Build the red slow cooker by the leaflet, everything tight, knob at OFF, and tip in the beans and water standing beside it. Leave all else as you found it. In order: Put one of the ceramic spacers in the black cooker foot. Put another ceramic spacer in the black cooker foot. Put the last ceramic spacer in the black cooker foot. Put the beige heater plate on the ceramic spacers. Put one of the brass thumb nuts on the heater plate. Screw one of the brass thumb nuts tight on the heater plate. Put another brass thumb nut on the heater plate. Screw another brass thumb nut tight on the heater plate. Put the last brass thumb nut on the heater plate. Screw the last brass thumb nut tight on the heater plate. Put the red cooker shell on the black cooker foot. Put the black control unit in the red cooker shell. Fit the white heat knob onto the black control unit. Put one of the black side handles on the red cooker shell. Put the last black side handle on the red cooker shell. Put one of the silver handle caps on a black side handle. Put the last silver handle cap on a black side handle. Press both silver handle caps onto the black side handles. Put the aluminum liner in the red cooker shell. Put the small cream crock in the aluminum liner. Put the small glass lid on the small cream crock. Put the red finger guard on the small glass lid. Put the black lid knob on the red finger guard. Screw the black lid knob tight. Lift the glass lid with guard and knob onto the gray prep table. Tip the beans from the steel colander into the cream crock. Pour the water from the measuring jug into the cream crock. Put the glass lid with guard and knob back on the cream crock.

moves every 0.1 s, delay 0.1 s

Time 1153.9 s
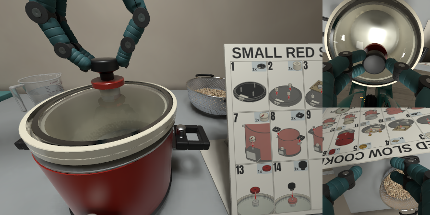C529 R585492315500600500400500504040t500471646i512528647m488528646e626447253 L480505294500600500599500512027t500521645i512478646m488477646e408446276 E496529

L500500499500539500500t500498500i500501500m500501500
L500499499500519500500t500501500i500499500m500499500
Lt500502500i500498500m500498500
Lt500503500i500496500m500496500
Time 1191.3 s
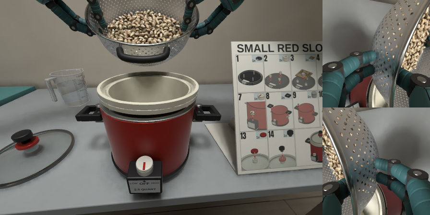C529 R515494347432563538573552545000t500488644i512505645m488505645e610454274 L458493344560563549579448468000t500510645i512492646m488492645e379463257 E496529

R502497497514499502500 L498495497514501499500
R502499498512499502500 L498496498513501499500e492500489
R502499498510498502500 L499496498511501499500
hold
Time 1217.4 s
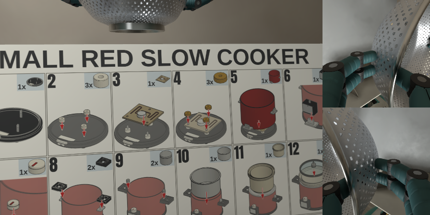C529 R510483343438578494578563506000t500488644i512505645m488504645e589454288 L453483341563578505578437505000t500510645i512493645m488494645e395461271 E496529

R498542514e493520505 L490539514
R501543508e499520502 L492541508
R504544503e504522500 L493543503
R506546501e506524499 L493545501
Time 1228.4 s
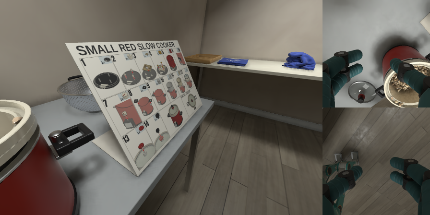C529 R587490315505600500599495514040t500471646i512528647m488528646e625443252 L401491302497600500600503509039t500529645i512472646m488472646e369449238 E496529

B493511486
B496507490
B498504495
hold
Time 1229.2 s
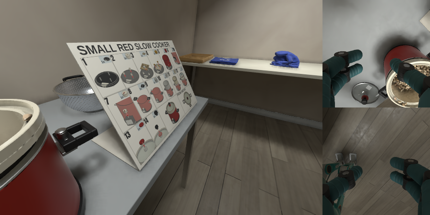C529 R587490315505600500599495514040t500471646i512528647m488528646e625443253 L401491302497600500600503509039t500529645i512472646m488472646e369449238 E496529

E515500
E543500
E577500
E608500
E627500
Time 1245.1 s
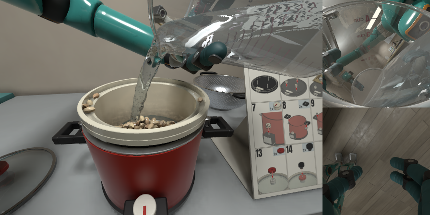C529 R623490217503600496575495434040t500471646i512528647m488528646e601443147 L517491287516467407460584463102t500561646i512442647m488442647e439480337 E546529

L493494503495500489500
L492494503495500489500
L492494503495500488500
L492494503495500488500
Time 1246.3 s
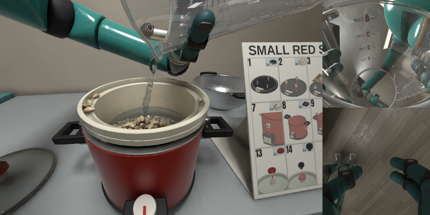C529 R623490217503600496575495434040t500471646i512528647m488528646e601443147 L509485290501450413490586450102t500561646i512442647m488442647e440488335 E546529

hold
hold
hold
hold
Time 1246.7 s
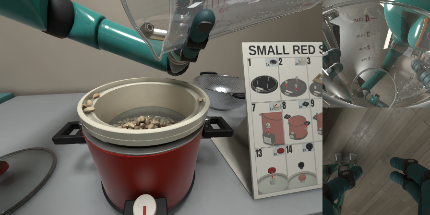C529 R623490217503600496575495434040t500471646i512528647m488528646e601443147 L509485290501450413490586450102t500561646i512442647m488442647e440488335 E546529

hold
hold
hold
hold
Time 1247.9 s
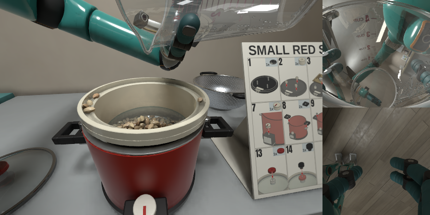C529 R623490217503600496575495434040t500471646i512528647m488528646e601443147 L508486291510458410473586457102t500561646i512442647m488442647e435483336 E546529

L489499503512499526500
L487499504512499527500
L484498505512499527500
L482497505512499527500
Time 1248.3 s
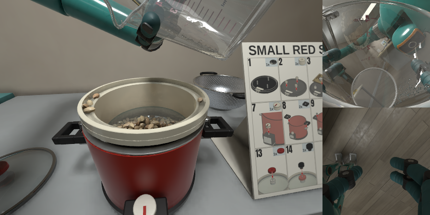C529 R623490217503600496575496434040t500471646i512528647m488528646e601443147 L503486292524481405442576470102t500561646i512442647m488442647e424469335 E546529

L479497506512498528500
L477497507511497528500
L472497508511496527500
L467497509510496527500
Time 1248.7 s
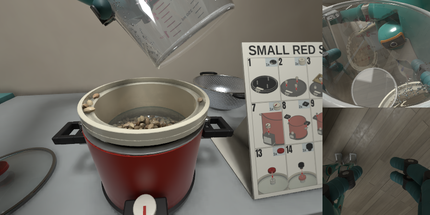C529 R623490217503600496575496434040t500471646i512528647m488528646e601443147 L494486295530509405416550478102t500561646i512442647m488442647e412456330 E546529

L460497511509495526500
L454498513508493525500
L449499514506493521500
L446501514504493517500
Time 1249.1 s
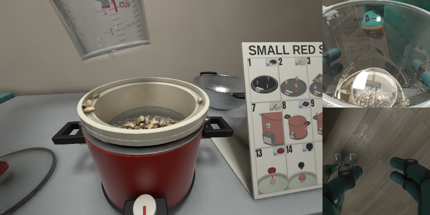C529 R623490217503600496575496434040t500471646i512528647m488528646e601443147 L473485301531534411405515473102t500561646i512442647m488442647e395443316 E546529

L446506514503495512500
L446511513502497508500e481492476
L448519512501501505500e488496485
L450526511501504503500
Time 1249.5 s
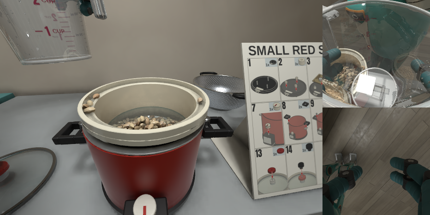C529 R623490217503600497575496434040t500471646i512528647m488528646e601443147 L450490307530542414405503468102t500560646i512441647m488442647e386439305 E546529

L454534510500508502500
L459538510500513501500
L462541511501517500500
L463543513501520500500
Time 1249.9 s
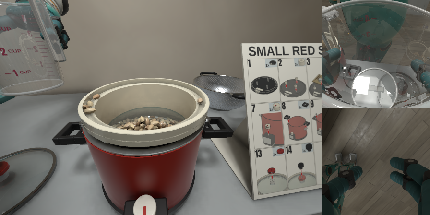C529 R623490217503600496575495434040t500471646i512528647m488528646e601443147 L431506311515542411401500483102t500560646i512441647m488442647e389441309 E546529

L466543515501524500500
L468541518500529500500
L472536522500531500500
L475529525501531499500
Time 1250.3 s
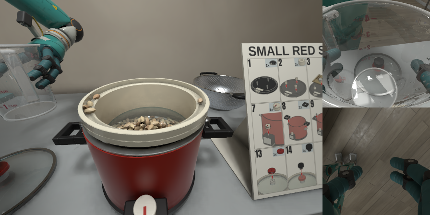C529 R623490217503600496575495434040t500471646i512528647m488528646e601443147 L416522318481542411402500521102t500560646i512441647m488442647e397451320 E546529

L478523528501532499500
L480519531500532499500
L482515534500532500500
L482513537500531500500e517510511
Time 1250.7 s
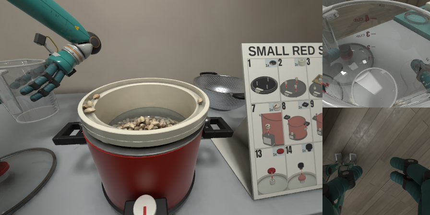C529 R623490217503600496575495434040t500471646i512528647m488528646e601443147 L405530332444543429421500561102t500560646i512441647m488442647e404458326 E546529

L483512542500531499500
L484511547500531499500
L484513549500528500500
L486515547500524500500
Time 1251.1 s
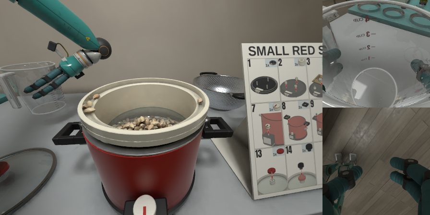C529 R623490217503600496575495434040t500471646i512528647m488528646e601443147 L398534349422543454449499586102t500560646i512441647m488442647e409461329 E546529

L490520538500518500500
L494523526500512499500
L498520514
L500515506499503500500
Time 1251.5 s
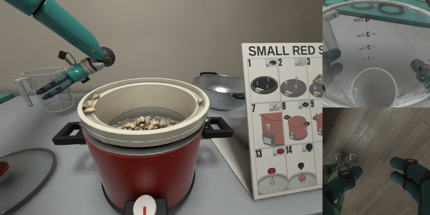C529 R623490217503600496575495434040t500471646i512528647m488528646e601443147 L393542363414543472469499595102t500560646i512441647m488442647e415468332 E546529

L501512502
L501510500
L500508500
L500507500
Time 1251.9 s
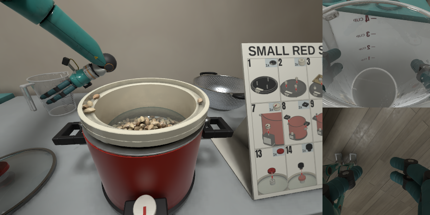C529 R623490217503600496575495434040t500471646i512528647m488528646e601443147 L393546364414542473470500595102t500560646i512441647m488442647e416471333 E546529

hold
hold
hold
hold
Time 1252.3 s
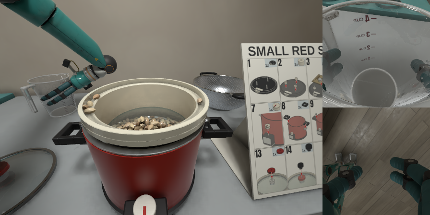C529 R623490216503600496575496434040t500471646i512528647m488528646e601443147 L393547364413542473470500595102t500560646i512441647m488442647e417472333 E546529

hold
hold
hold
L501502500t500473501i500522501m500524501
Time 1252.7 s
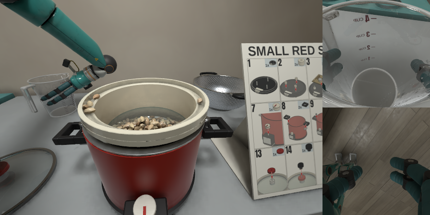C529 R623490217503600496575496434040t500471646i512528647m488528646e601443147 L393547364414542473470500595102t500560646i512441647m488442647e417472333 E546529

Lt500490501i500508501m500509501
Lt500501500i500499500m500499500
Lt500502500i500498500m500498500
Lt500503500i500497500m500497500
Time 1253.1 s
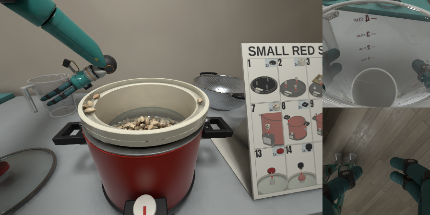C529 R623490217503600496575495434040t500471646i512528647m488528646e601443147 L393547364414542473470500595106t500563645i512439646m488440646e417472333 E546529

Lt500503500i500497500m500496500
Lt500510500i500490500m500489500
Lt500510500i500489500m500488500
hold
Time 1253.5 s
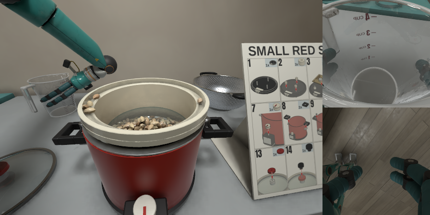C529 R623490217503600496575495434040t500471646i512528647m488528646e601443147 L394548364414542473470500595126t500572645i512429646m488429646e417472333 E546529

hold
hold
hold
hold
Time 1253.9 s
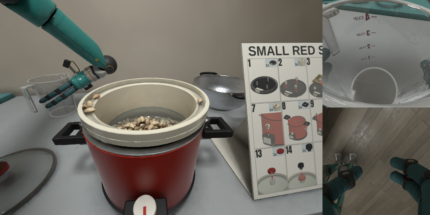C529 R623490217503600496575495434040t500471646i512528647m488528646e601443147 L394548364414542473470500595126t500575645i512426646m488426646e417472333 E546529

hold
L508495502
L518490505
L528486509
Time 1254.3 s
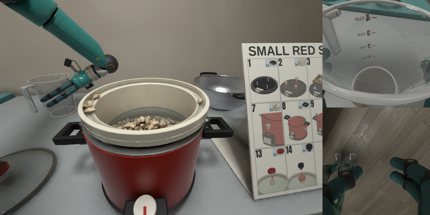C529 R623490216503600496575495434040t500471646i512528647m488528646e601443147 L397546365414543473470500595126t500575645i512426646m488426646e418471333 E546529

L534483511
L537481511e522496506
L538480509500501500500t500495500i500505500m500505500e526490507
L540479505497507497500t500487500i500513500m500513500e524482506
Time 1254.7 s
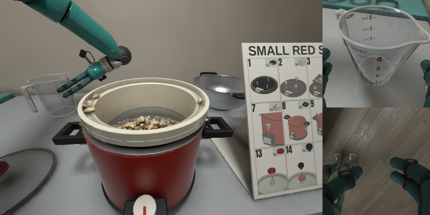C529 R623490217503600496575495434040t500471646i512528647m488528646e601442147 L410539369414543473470500595126t500575645i512427646m488426646e425471335 E546529

L542477500493514494500t500488500i500512500m500512500e518471502
L544476490488523490500t500490500i500511500m500511500e509462499
L548475483484530486500t500493500i500512500m500511500e497462495
L549474480482534484500t500495500i500512500m500512500e488468493
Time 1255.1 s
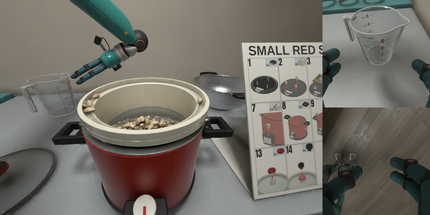C529 R623490217503600496575495434040t500471646i512528647m488528646e601442147 L429529368414550490497515599102t500561646i512441647m488441647e432459336 E546529

L549473480482535483500t500495500i500512500m500511500e486473492
L549475480481535484500t500494500i500512500m500512500
L549473482481535483500t500492500i500512500m500512500
L549475482481534484500t500491500i500512500m500512500
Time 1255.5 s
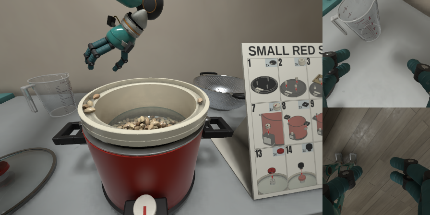C529 R623490217503600496575496434040t500471646i512528647m488528646e601443147 L454517359435574517558535574078t500553646i512458647m488457647e426445332 E546529

L548474482482534484500t500491500i500512500m500512500
L549474482481535483500t500491500i500512500m500512500
L548474482481535483500t500491500i500512500m500512500
L548475483481535483500t500489500i500512500m500512500
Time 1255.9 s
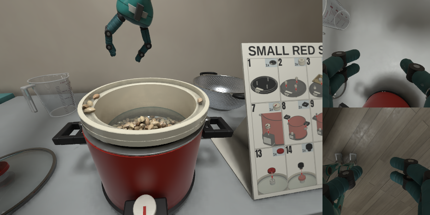C529 R623490217503600496575495434040t500471646i512528647m488528646e601443147 L473508353461590521590531531056t500543646i512470647m488469647e424441331 E546529

L548475484482534483500t500488500i500505500m500511500
L544477485484531485500t500488500i500506500m500506500
L538480487486528487500t500488500m500504500
L529486491489521490500t500491500i500501500m500501500
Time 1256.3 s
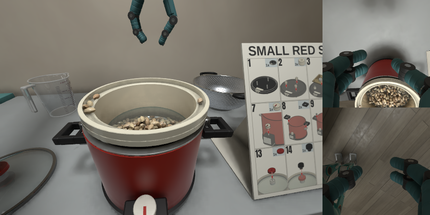C529 R623490217503600496575495434040t500471646i512528647m488528646e601443147 L495497345493600507596508475030t500527646i512480647m488481647e426439330 E546529

L519491494492514493500t500493498i500507498m500507498
L509496497496507496500t500497500i500501500m500501500
L503499499t500493498i500505499m500505499
L500500500t500485494i500510496m500510496
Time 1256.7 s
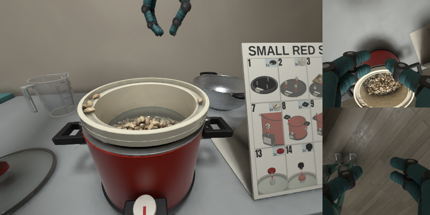C529 R623490217503600496575495434040t500471646i512528647m488528646e601443147 L501495343501600500592500462019t500520645i512483646m488484646e427439331 E546529

Lt500499500i500499500m500498500
Lt500504502 B500500501
B499499507
B496498518
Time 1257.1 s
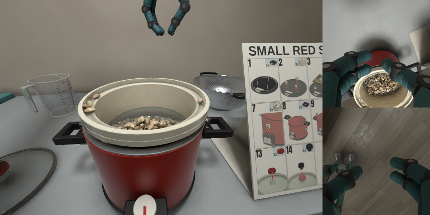C529 R623490216503600496575495434040t500471646i512528647m488528646e601443147 L501495343501600500592500462017t500518645i512484646m488484646e427439331 E546529

B493497531
B491496543
B489495555
B487495563
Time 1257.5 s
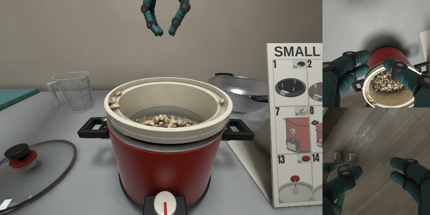C529 R623490217503600496575496434040t500471646i512528647m488528646e600443145 L501495343501600500592500462019t500519645i512483646m488483646e430439332 E546529

B485494570
B484493575
B484493576
B484493577
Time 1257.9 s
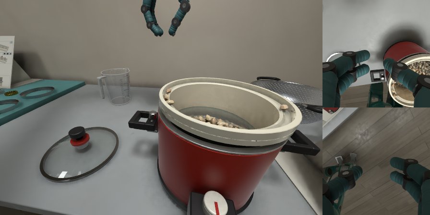C529 R623490217503600496575495434040t500471646i512528647m488528646e601443147 L501495343501600500592499462019t500519645i512483646m488483646e427439331 E546529

B485493574
B486493569
B487494562
B489495553
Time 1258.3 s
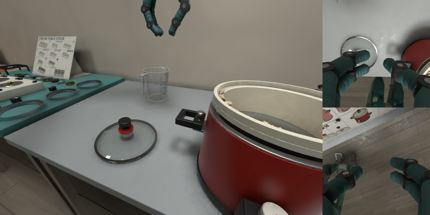C529 R623490217503600496575495434040t500471646i512528647m488528646e601443147 L501495343501600500592499462019t500519645i512483646m488483646e427439331 E546529

B491496543
B494497531
B496499518
hold
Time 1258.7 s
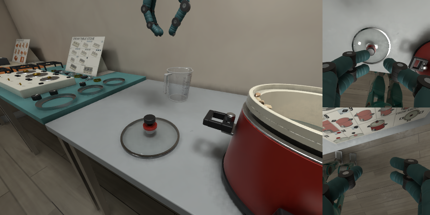C529 R623490216503600496575495434040t500471646i512528647m488528646e600443147 L501495343501600501592499462019t500519645i512483646m488483646e428439331 E546529

hold
hold
hold
hold
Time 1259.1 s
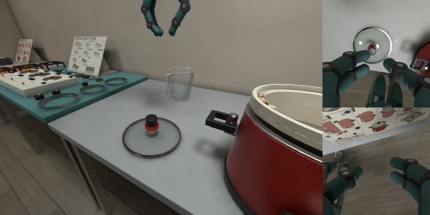C529 R623490217503600496575495434040t500471646i512528647m488528646e601443147 L501495343501600500592500462019t500519645i512483646m488483646e427439331 E546529

hold
hold
E487500
E462500
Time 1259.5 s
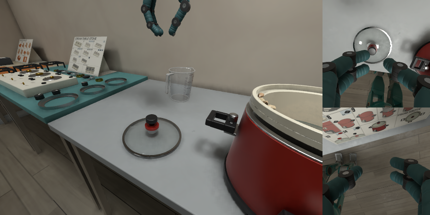C529 R623490217503600496575495434040t500471646i512528647m488528646e601443147 L501495343501600500593500462019t500519645i512483646m488483646e427439331 E546529

E428500
E396500
E372500
E360500
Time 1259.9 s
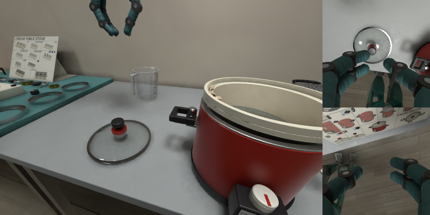C529 R620490255504600497591495460040t500471646i512528647m488528646e620443182 L465495338500600501600500492019t500519645i512483646m488483646e399439304 E528529

E363500
E381500
E411500
E448500
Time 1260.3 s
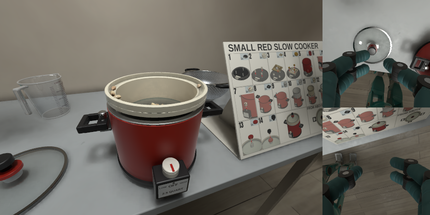C529 R586490315505600500599495515040t500471646i512528647m488528646e625443254 L411495303500600501589500547019t500519645i512483646m488483646e373439238 E496529

hold
hold
hold
hold
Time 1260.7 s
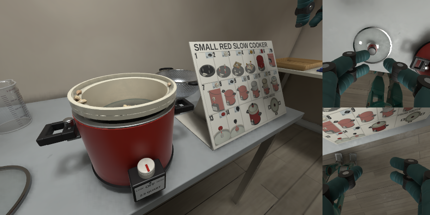C529 R574490326505600500596495527040t500471646i512528647m488528646e621443270 L402495291500600501582500557019t500519645i512483646m488483646e372439222 E488529

hold
hold
L509502500500499500500
L519503500500498500500
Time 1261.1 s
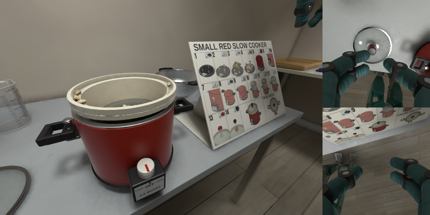C529 R574490326505600500596495527040t500471646i512528647m488528646e621443270 L402495291500600501582500558019t500519645i512483646m488483646e372439222 E488529

L530505500500497500500
L539507500500496500500
L548509499500496500500
L553509499499495500500
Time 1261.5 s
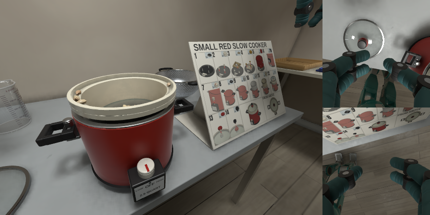C529 R574490326505600500596495527040t500471646i512528647m488528646e621443270 L416497291500600501579500562019t500519645i512483646m488483646e374439227 E488529

L555510499499495500500e519496532
L555510500500495500500e522494532
L554510499500494500500e525496533
L553509500500494500500e527498533
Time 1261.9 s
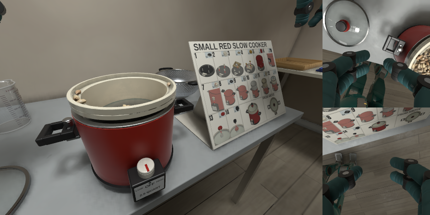C529 R574490326505600500596495527040t500471646i512528647m488528646e621443270 L440501291499600500574500567019t500519645i512483646m488483646e382437241 E488529

L547509500500495499500e527499529
L539508500500496499500
L525510500
L513512500
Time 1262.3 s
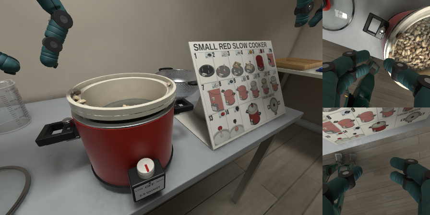C529 R574490326505600500596495527040t500471646i512528647m488528646e620443270 L460506291500600500569500572019t500519645i512483646m488483646e395437255 E488529

L504509500
L501503500500500500500
hold
hold
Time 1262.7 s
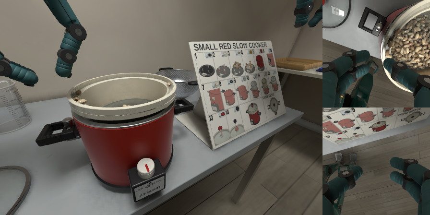C529 R574490326505600500596495527040t500471646i512528647m488528646e621443270 L461508291500600500569500572019t500519645i512483646m488483646e396438256 E488529

L501509499
L502517498
L502518498
L502513500
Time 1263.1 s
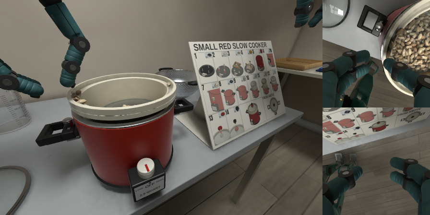C529 R574490326505600500596495527040t500471646i512528647m488528646e621443270 L462513290500600500569500572019t500519645i512483646m488483646e397440258 E488529

L502509501500499500500
L502506502
L502504503
L502503503
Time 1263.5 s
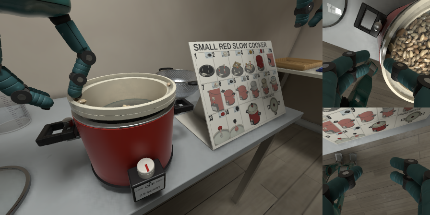C529 R574490326505600500596495527040t500471646i512528647m488528646e621443270 L462516291500600500568500573019t500519645i512483646m488483646e397442259 E488529

L503502503
L504501504
L503497503
L501494501
